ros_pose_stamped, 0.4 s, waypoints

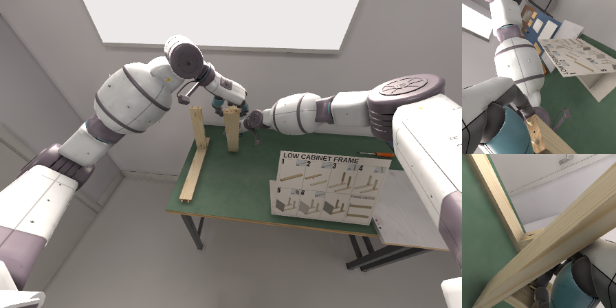R 862 16 933, 59 3 -81, 2 100 5, 0, tips 24 48 133, 28 66 135, 9 55 81. L 663 21 1203, 46 -1 -89, 2 100 0, 34, tips 23 -21 153, 22 -95 155, 8 -56 78. Base. Head 2 46. Camera 124 3 1539, 70 3 -72, 4 -100 0
right_pose: {position: {x: 0.8619, y: 0.0162, z: 0.9335}, orientation: {x: 0.015, y: 0.951, z: 0.023, w: 0.309}}
right_gripper: {position: 0.0000}
right_thumb: {thumb_x: 0.0242, thumb_y: 0.0484, thumb_z: 0.1328}
right_index: {index_x: 0.0279, index_y: 0.0658, index_z: 0.1351}
right_middle: {middle_x: 0.0090, middle_y: 0.0549, middle_z: 0.0808}
left_pose: {position: {x: 0.6626, y: 0.0208, z: 1.2033}, orientation: {x: 0.007, y: 0.972, z: -0.004, w: 0.236}}
left_gripper: {position: 0.0338}
left_thumb: {thumb_x: 0.0227, thumb_y: -0.0215, thumb_z: 0.1533}
left_index: {index_x: 0.0224, index_y: -0.0953, index_z: 0.1547}
left_middle: {middle_x: 0.0085, middle_y: -0.0560, middle_z: 0.0783}
base: {forward: 0.0000, left: 0.0000, turn_left: 0.000}
head: {pan: 0.036, tilt: 0.802}

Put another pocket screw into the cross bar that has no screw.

right_pose: {position: {x: 0.8588, y: 0.0154, z: 0.9319}, orientation: {x: 0.016, y: 0.951, z: 0.023, w: 0.309}}
right_thumb: {thumb_x: 0.0243, thumb_y: 0.0511, thumb_z: 0.1317}
right_index: {index_x: 0.0284, index_y: 0.0637, index_z: 0.1338}
right_middle: {middle_x: 0.0090, middle_y: 0.0543, middle_z: 0.0814}
left_pose: {position: {x: 0.6624, y: 0.0203, z: 1.2034}, orientation: {x: 0.007, y: 0.971, z: -0.004, w: 0.237}}
left_gripper: {position: 0.0187}
left_thumb: {thumb_x: 0.0246, thumb_y: -0.0483, thumb_z: 0.1481}
left_index: {index_x: 0.0254, index_y: -0.0692, index_z: 0.1496}
left_middle: {middle_x: 0.0085, middle_y: -0.0560, middle_z: 0.0782}
base: {forward: -0.0005, left: 0.0000, turn_left: 0.000}
